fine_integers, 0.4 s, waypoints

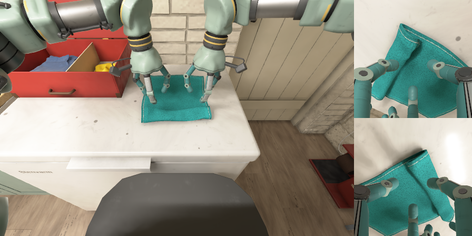R 507 -79 78, -7 12 -99, -55 82 14, 54, tips 0 -35 146, 30 18 147, -30 18 147. L 502 76 78, -5 -11 -99, 43 89 -12, 54, tips 0 35 147, 30 -18 147, -30 -18 147. Base. Head 0 48. Camera 105 0 401, 66 0 -75, 0 -100 0
50669,-7937,7846,9053,-29678,-2076,5415,0,-3543,14631,3005,1756,14688,-3017,1774,14658,50171,7574,7769,-6966,-30280,1839,5432,0,3547,14699,3008,-1774,14706,-3035,-1760,14684,0,0,0,5,8386

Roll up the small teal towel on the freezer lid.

47474,-7592,8965,9719,-31440,-977,6053,0,-3843,14631,3305,1956,14688,-3383,1968,14663,46760,8447,8955,-7386,-32107,715,6053,0,3847,14699,3308,-1874,14706,-3335,-1961,14684,4,-6,-2,6,8384
